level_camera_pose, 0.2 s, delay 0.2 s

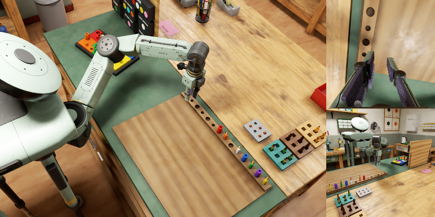R 162 1056 850, -1 100 0, -71 -1 -71, 25. Base. Camera 2079, 3 81 59, 100 -4 0
R541764463499600500429499429025 B500500500

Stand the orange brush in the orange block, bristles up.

R563764441500600500428500431025
